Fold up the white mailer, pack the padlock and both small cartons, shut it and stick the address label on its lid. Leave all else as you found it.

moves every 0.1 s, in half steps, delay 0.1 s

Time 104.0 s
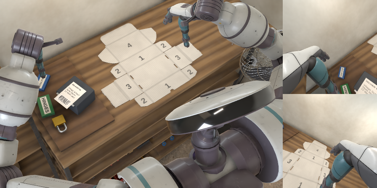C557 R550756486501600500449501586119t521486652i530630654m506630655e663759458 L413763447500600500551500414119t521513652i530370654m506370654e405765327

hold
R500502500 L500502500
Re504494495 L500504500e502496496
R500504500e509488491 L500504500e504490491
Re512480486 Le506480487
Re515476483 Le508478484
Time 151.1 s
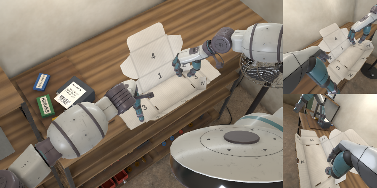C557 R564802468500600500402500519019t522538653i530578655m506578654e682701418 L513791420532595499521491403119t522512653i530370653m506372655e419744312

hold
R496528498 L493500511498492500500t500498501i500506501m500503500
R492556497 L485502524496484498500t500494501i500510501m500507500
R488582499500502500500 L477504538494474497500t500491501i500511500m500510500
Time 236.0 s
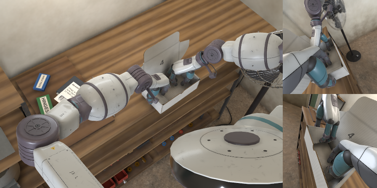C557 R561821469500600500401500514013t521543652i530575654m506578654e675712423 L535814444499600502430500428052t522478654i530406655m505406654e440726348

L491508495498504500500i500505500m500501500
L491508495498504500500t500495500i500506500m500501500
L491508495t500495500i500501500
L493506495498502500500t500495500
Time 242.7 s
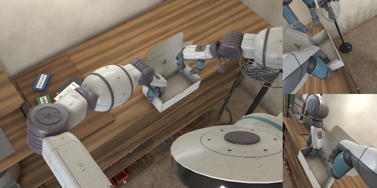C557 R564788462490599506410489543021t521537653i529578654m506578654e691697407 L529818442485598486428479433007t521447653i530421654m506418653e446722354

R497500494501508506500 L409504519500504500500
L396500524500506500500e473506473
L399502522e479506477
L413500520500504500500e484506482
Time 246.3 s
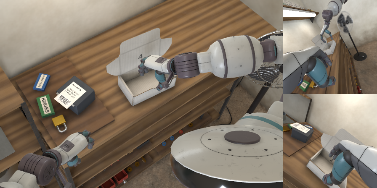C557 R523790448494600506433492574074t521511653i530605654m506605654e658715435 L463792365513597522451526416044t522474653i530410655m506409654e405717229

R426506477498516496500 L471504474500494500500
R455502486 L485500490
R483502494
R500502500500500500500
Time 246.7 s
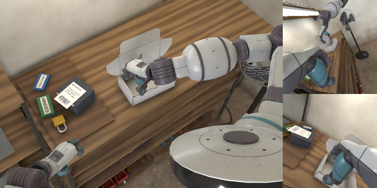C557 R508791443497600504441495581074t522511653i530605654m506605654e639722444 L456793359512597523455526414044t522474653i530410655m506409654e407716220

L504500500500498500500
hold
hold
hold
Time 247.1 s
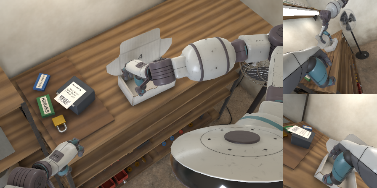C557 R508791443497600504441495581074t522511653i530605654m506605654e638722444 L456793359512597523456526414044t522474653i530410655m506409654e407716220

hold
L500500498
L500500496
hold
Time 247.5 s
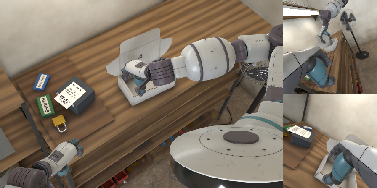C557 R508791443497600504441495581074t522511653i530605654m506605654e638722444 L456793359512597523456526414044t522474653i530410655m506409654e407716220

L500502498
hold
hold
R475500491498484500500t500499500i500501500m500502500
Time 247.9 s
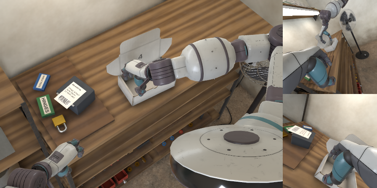C557 R508791443497600504441495581074t522511653i530605654m506605654e638722444 L456793358512597523456526414044t522474653i530410655m506409654e407716219

R448498482498466500500
R420496478498452498500e452496516
R406496478496444498500e439492519
R394494479496438500500e427492521
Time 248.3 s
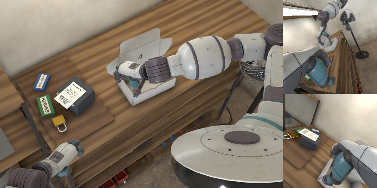C557 R500791440497600503426496568076t521510653i530606654m506607654e633723446 L456793358512597523456526414044t522474653i530410655m506409654e407716220

R387496482496436500500e417494522
R384496490496436500500e403490520
R379492497496436500500
R376492505494436499500
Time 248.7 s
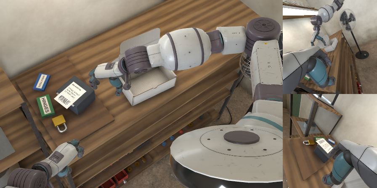C557 R477790436499600500404499530076t522510653i530606654m506607654e616721450 L456793358512597523456526414044t522474653i530410655m506409654e407716220

R374496507494436499500
R370496506496440500500
R371498502496442502500
R371502500498446500500
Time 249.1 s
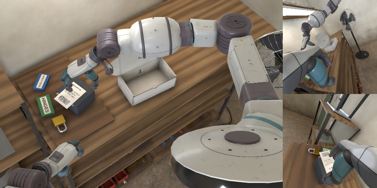C557 R452789437501600497401501486076t522510653i530606654m506607654e589720451 L456793358512597523456526414044t522474653i530410655m506409654e407716220

R373508501498448500500
R377514497498456500500e339524448
R385522498500464500500e348518439
R402526498502474502500e371514438
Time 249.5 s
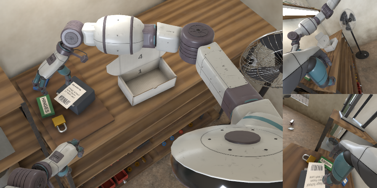C557 R427791436503600494413500451076t522510653i530606654m506607654e557727443 L456794358512597523456526414044t522474653i530410655m506409654e407716220

R424532497502484502500
R458524499502492500500
hold
hold
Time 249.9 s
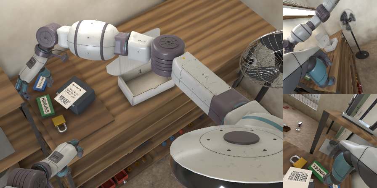C557 R410797435504600494420500440076t522510653i530606654m506607654e535730432 L456794358512597523456526414044t522474653i530410655m506409654e407716220

hold
L500500500
hold
R498514502
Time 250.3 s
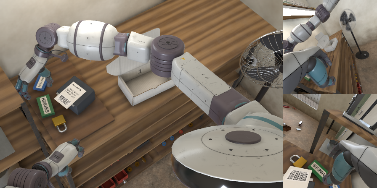C557 R411797436504600495420500440076t522510653i530606654m506607654e535729432 L456793358512597523456526414044t522474653i530410655m506409654e407716220

R500534502500502500500
R502558502
R500570502
R498576502e488534482
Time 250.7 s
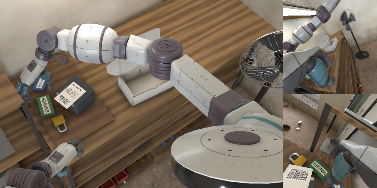C557 R410801436504600495420500440076t522510653i530606654m506607654e534733431 L456793358512597523456526414044t522474653i530410655m506409654e407716220

R498574502e488530482
R500560500e490526485
R500538500e494518487
R500518502e497508494
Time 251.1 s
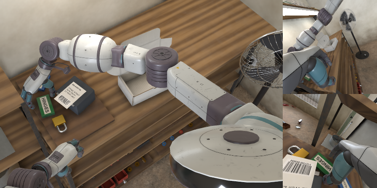C557 R410818436504600495420500440076t522510653i530606654m506607654e531740427 L456793358512597523456526414044t522474653i530410655m506409654e407716219

Re500504496
R502504498
hold
R500502500
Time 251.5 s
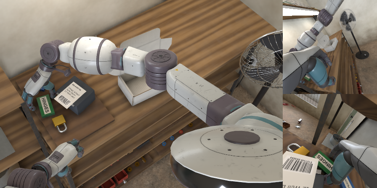C557 R410820436504600495420500440077t521510653i530606654m506608654e531741426 L456793358512597523456526414044t522474653i530410655m506409654e407716219

R500504502
R500500500
Rt500499501m500499501
hold
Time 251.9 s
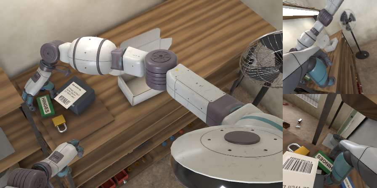C557 R410820436504600495420500440077t522510653i530606654m506607654e531741426 L456793358512597523456526414044t522474653i530410655m506409654e407716219

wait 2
Rm500499500
Rt500501499i500496500m500496499
Rt500503499i500495500m500495499
Rt500504500i500495500m500499500
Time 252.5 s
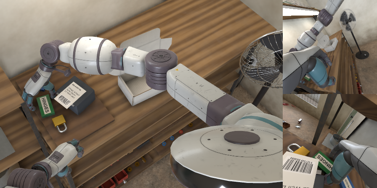C557 R410820436504600495420500440077t522509654i530605654m506607655e531741426 L456793358512597523456526414044t522474653i530410655m506409654e407716219

Rt500505500i500495500
Rt500505500i501500500
Rt500505500i500502500
Rt500504500i500502500m500499500
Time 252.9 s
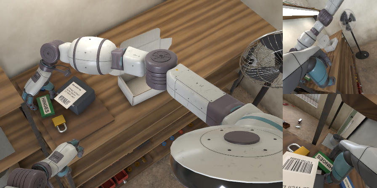C557 R410820436504600495420500440070t522513653i530600654m506607655e531741426 L456793358512597523456526414044t522474653i530410655m506409654e407716219

Rt500504500
Rt500504500
Rt500504500
hold
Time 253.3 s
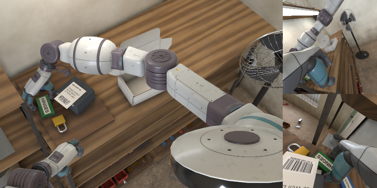C557 R410820436504600495420500440068t522516653i530602654m506607655e531741426 L456793358512597523456526414044t522474653i530410655m506409654e407716219

Rt500504500
hold
hold
Rt500503500
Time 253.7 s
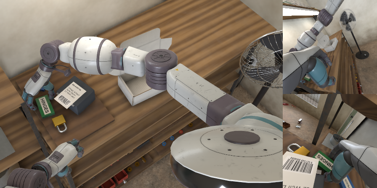C557 R410820436504600495420500440066t522519653i530602654m506607655e531741426 L456793358512597523456526414044t522474653i530410655m506409654e407716219

hold
Rt500503500
hold
hold
Rt500503500
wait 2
Rt500503500m500499500
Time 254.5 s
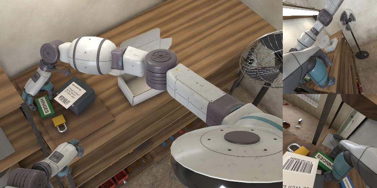C557 R410820436504600495420500440064t522520654i530602654m506607655e531741426 L456793358512597523456526414044t522474653i530410655m506409654e407716219

hold
Rt500499500i500499500
Rt500503499i500497500
Rt500507499i500495500m500497500
Ri500495500
Rt500506500i500496500m500496500
Rt500506499i500496499m500495499
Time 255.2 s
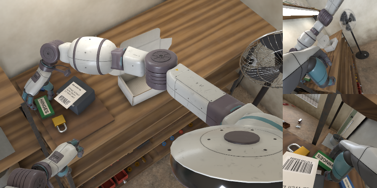C557 R410820436504600495420500440059t522523653i530598654m506607655e531741426 L456793358512597523456526414044t522474653i530410655m506409654e407716219

hold
R500500502i500496500
hold
Rm500495500
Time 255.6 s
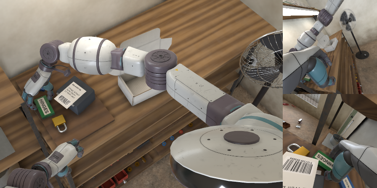C557 R410820436504600495420500440057t521525653i530598654m506606654e531741426 L456793358512597523456526414044t522474653i530410655m506409654e407716219

hold
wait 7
Rt502505500m500495499
hold
hold
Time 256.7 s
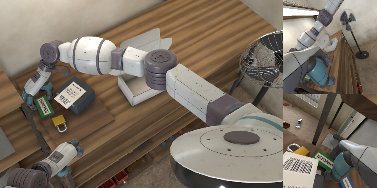C557 R410820436504600495420500440057t521525653i530598655m506606655e531741426 L456793358512597523456526414044t522474653i530410655m506409654e407716219

R502486502500502500500
R502472504
R497460508
R493460507t501506499i499493499m500498500
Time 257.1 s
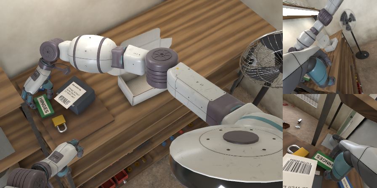C557 R410816437504600495419500441054t522525653i530598655m506602654e532740427 L456793358512597523456526414044t522474653i530410655m506409654e407716219

R492474503
Rt501506499m500499500
Rm500499500
hold
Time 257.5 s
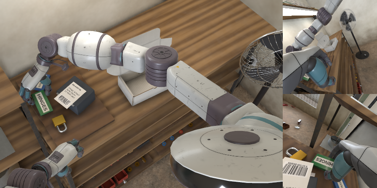C557 R409812437504600495419500441053t522525653i529597654m506600654e531737427 L456793358512597523456526414044t522474653i530410655m506409654e407716219

R502500502
R498508504
R493518507
R489522507
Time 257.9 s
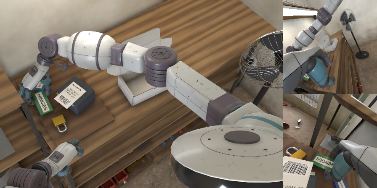C557 R409813438504600495419500441053t522525653i529597654m506600654e530738427 L456793358512597523456526414044t522474653i530410655m506409654e407716219

R489518507
R491516505
R496514503
R496514502
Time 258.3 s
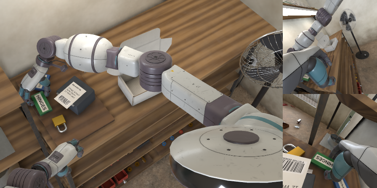C557 R407817439504600495419500441053t522525653i529597654m506600654e526739423 L456793358512597523456526414044t522474653i530410655m506409654e407716219

R498510504
R498508502
hold
Rt500507499
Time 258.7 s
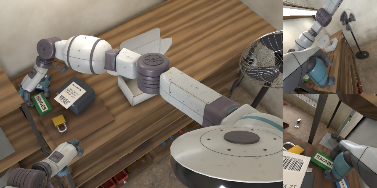C557 R406819440504600495419500441053t522525653i529597654m506600654e524740421 L456793358512597523456526414044t522474653i530410655m506409654e407716219

hold
Rt500505500i500495500
Rt500502500i500498500
Rt501500500i500501500
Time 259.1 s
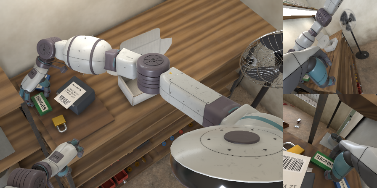C557 R406819440504600495419500441053t522525653i529597655m506600654e524740421 L456793358512597523456526414044t522474653i530410655m506409654e407716219

Rt501499500m500501500
Ri500501500m500502500
Rt500499500i500501500
Rt500497500i500503500m500504500
Rt500491500i500506500m500507500
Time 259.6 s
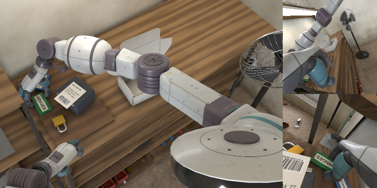C557 R406819440504600495419500441056t522524653i529599655m506601654e524740421 L456793358512597523456526414044t522474653i530410655m506409654e407716219

Rt500489500
Rm500502500
Rt499496500i501500500
Rm500498501
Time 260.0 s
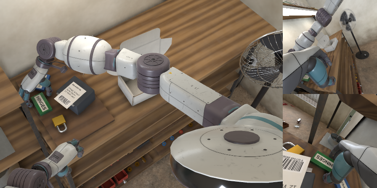C557 R406819440504600495419500441072t522514653i529605655m506608654e524740421 L456793358512597523456526414044t522474653i530410655m506409654e407716219

Rm500497500
Rt500499500
hold
R500500498
R500500496
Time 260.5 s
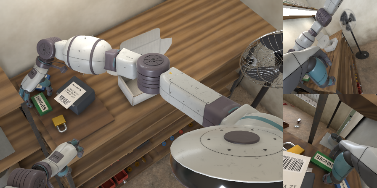C557 R406819440504600495419500441072t521512653i530604655m506604654e524740421 L456793358512597523456526414044t522474653i530410655m506409654e407716219

R505502491502502500500
R508502485504502502500
R513502477505502505500e546502534
R513502475505502505500e546500534
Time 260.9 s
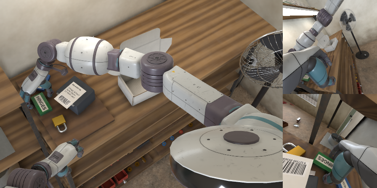C557 R407820438503600496419500442072t521512653i530604655m506604654e527741423 L456793358512597523456526414044t522474653i530410655m506409654e407716219

R512502483e530500522
hold
hold
hold
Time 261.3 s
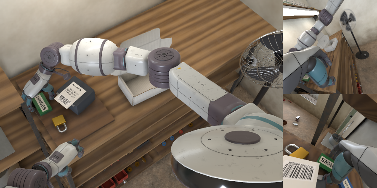C557 R409820435501600499418500442072t521512653i530604655m506604654e533741428 L456793358512597523456526414044t522474653i530410655m506409654e407716219

hold
R500500500t500501500
Rt500503500i500496500m500497500
Rt500505500i500495500m500495500
Ri500495500
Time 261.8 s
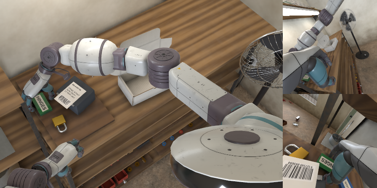C557 R409820435501600499418500442070t521512653i530602655m506603654e533741428 L456793358512597523456526414044t522474653i530410655m506409654e407716219

Rt500505500i500495500m500495500
Rt500504500i500495500m500501500
Rt500504500i500495500m500501500
Rt500504500i500495500
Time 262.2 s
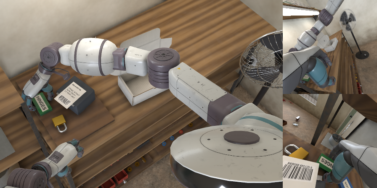C557 R409820435501600499418500442062t521516653i530596655m506601654e533741428 L456793358512597523456526414044t522474653i530410655m506409654e407716219

Rt500504500i499500500
Rt500505500
hold
Rt500505500
hold
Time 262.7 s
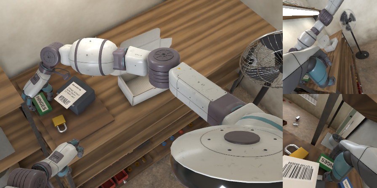C557 R409820435501600499418500442059t521520654i529597655m506602654e533741428 L456793358512597523456526414044t522474653i530410655m506409654e407716219

Rt500505500
hold
Rt500505500
hold
Rt500505499
Rt500505499
Rt500501499
Rt500504499i500496499m500499500
Rt500508499i500494499m500497500
Rt501510499i500494499
hold
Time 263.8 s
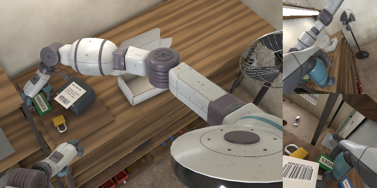C557 R409820435501600499418500442055t521523653i529596654m506601654e533741428 L456793358512597523456526414044t522474653i530410655m506409654e407716219

Ri500494500
Ri500493500m500497500
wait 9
R500486500
R500472500
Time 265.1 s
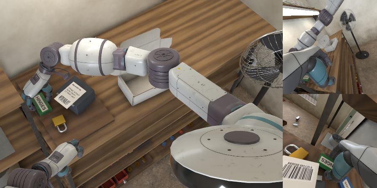C557 R409820435501600499418500442053t521525653i530596655m506600655e533741428 L456793358512597523456526414044t522474653i530410655m506409654e407716219

R498458504
R495458505t501509499i500492499m500499500
R496472503
hold
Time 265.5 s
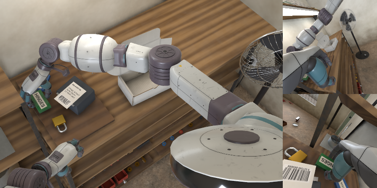C557 R409813435501600499418500442051t521525653i530596655m506598655e534738429 L456793358512597523456526414044t522474653i530410655m506409654e407716219

hold
hold
R498466504
R497434508e503464512
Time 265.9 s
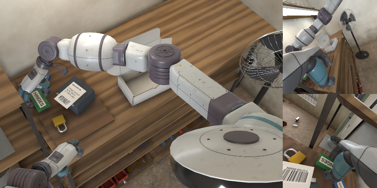C557 R408812435501600499418500442051t521525653i530596655m506598655e534737429 L456793358512597523456526414044t522474653i530410655m506409654e407716219

R503408508e513450522
R520414504e529454530
R556440507e565472544
R589468515498502500500e600486556
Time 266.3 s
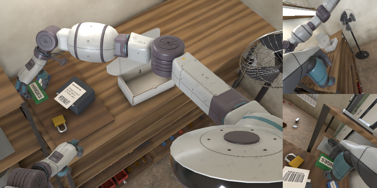C557 R409797436501600499418500442051t521525653i530596655m506598655e537729433 L456793358512597523456526414044t522474653i530410655m506409654e407716219

R615490516e624496557
R625494513498502500500
R626494505500504500500
R625498497
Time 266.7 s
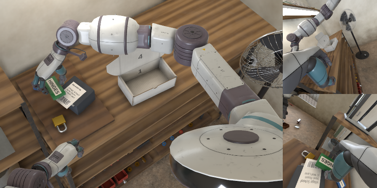C557 R430792439501600499418500443051t521525653i530596655m506598655e559727445 L456793359512597523456526414044t522474653i530410655m506409654e407716219

R626502491500504500500e630494526
R624500495e629488520
R625500499500504500500e628488512
R627506503500504500500e627492503
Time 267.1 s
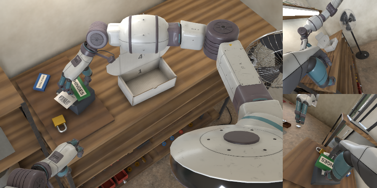C557 R455791438500600501416500446051t521525653i530596655m506598655e587726450 L456793358512596524456526414044t522474653i530410655m506409654e407716219

R626506509500506500500e627490497
R623508515500504500500e622490491
R619512529500504500500e613492486
R611506546e603490482
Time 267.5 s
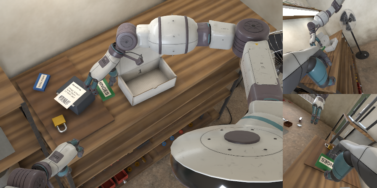C557 R477792440499600502414500449051t521525653i530596655m506598655e612724450 L456793358512597523456526414044t522474653i530410655m506409654e407716219

R606504559e591488481
R605506565e581488480
R602502571e575486477
R598504568e565488478
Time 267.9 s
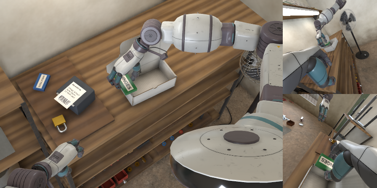C557 R502794451498600502414500450051t521525653i530596655m506598655e633721446 L456793358512597523456526414044t522474653i530410655m506409654e407716219

R593520566e555494478
R583544561e540502483
R557572545e519514490
R529596524e498526498
